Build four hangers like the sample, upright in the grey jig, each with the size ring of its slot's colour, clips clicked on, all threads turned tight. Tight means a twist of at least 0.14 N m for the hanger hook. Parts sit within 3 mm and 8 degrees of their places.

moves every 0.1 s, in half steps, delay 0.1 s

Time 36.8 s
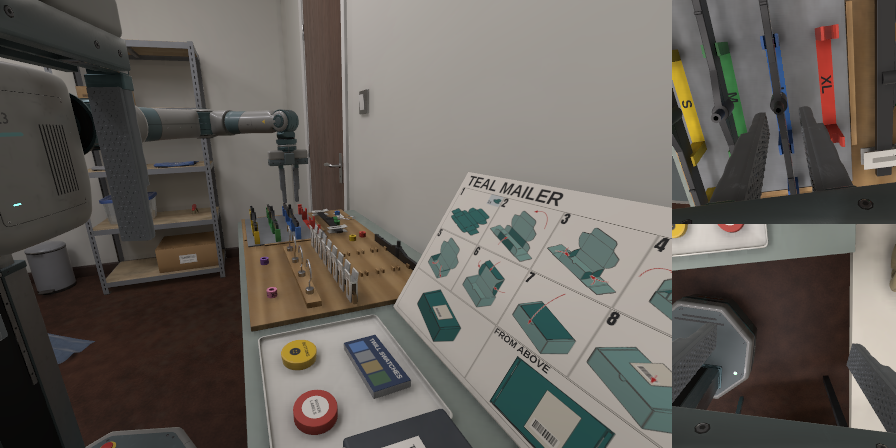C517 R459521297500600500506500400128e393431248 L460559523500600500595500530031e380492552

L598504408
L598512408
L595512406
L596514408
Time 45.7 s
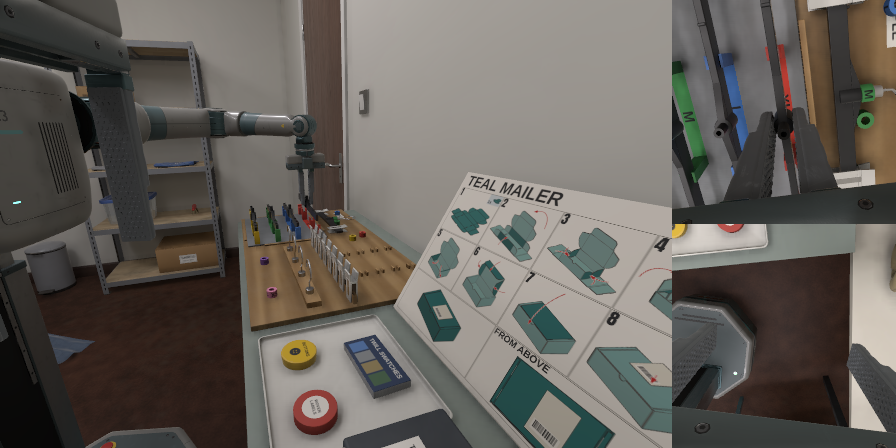C517 R459521297500600500506500400128e393430248 L472566530498600505595500530018e391493549

L499514496500500498500
L499510494498500498500
L499508496496500499500
L500510498494500499500
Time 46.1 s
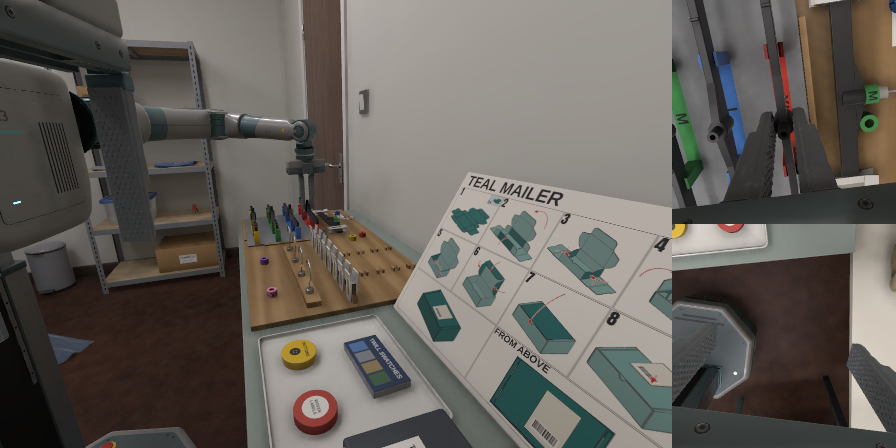C517 R459521297500600500506500400128e393430248 L472569530499600505595500530018e391494549

L500512500493500497500
L498510500493500497500
L498506500
hold
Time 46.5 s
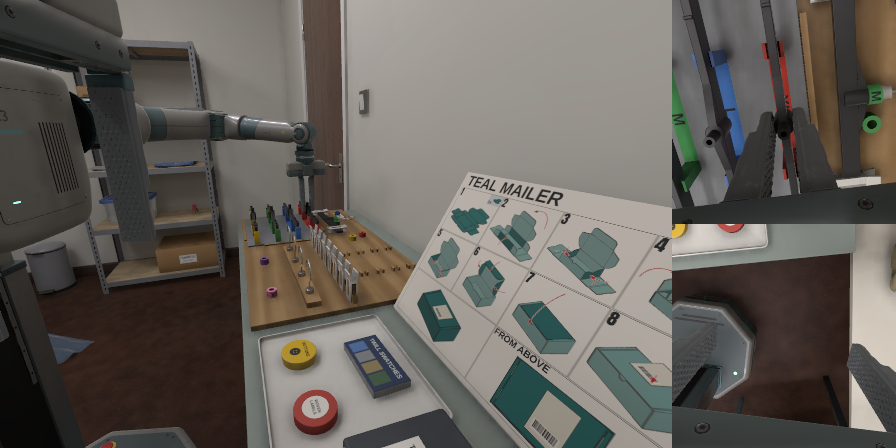C517 R459521297500600500506500400128e393430248 L472571530500600501595500530018e390495549

hold
hold
hold
L498500498500500500513
hold
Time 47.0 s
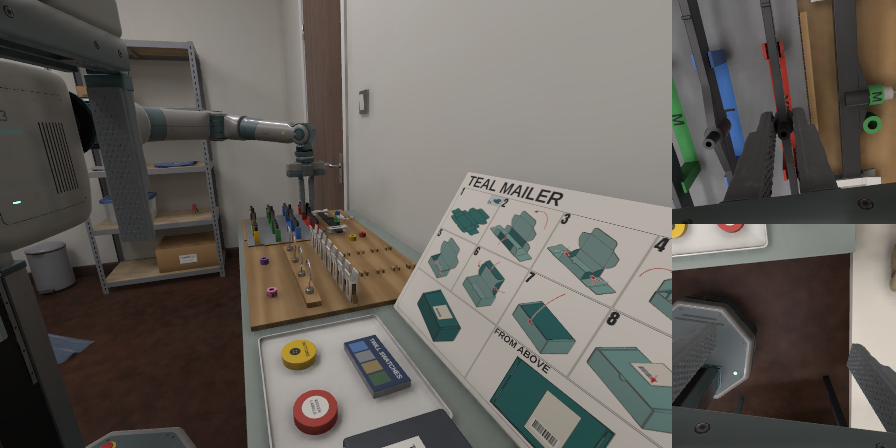C517 R459521297500600500506500400128e393430248 L472572530500600500595500530018e390495549

hold
hold
L498486498
L498468498
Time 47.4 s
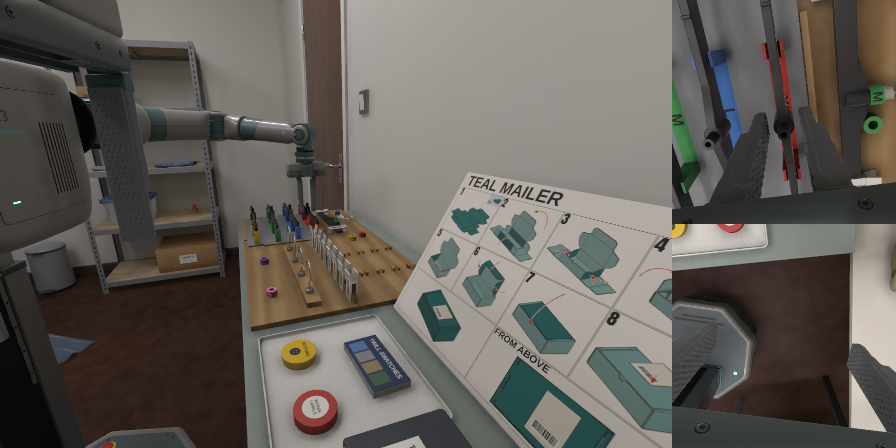C517 R459521297500600500506500400128e393430248 L472572530500600500595500530031e390495549

L500440502
L506414509
L521420530
L544454558
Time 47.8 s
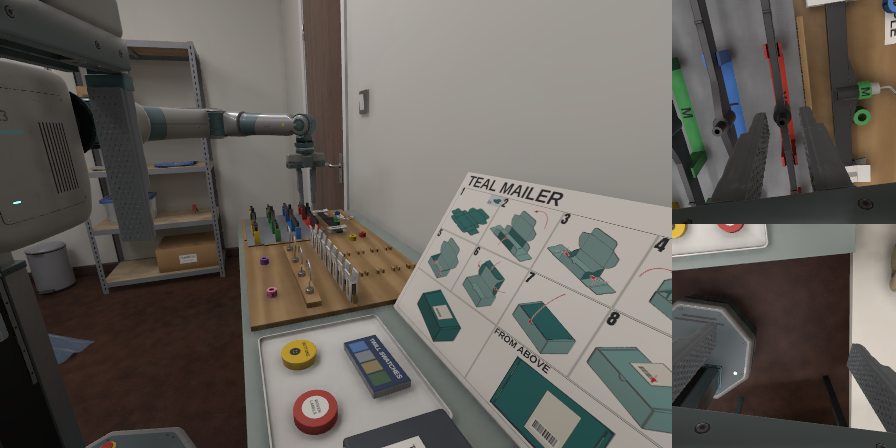C517 R459521297500600500506500400128e393430248 L473562531500600500595500530031e390493549

Re503500503 L564498584500500500504e556494477
L578530597
L579546601
L576548598
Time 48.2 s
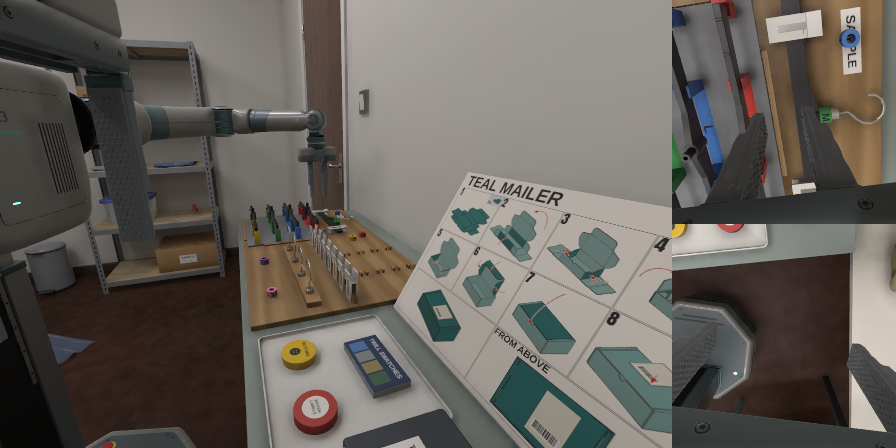C517 R459521297500600500506500400128e393430248 L484561544499600499595501530035e397491546

L567546587
L559540577
L547532561
L535524545
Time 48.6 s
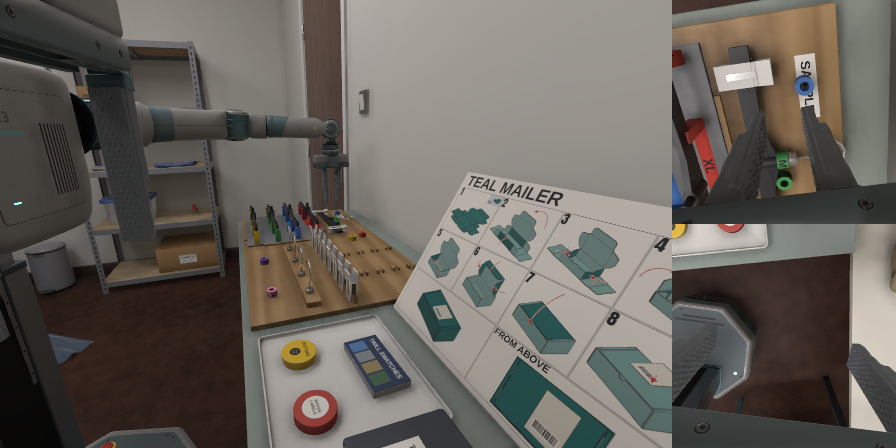C517 R459521297500600500506500400128e393430248 L495569558499600499595501530035e411495539

L521514528
L509506514
hold
hold
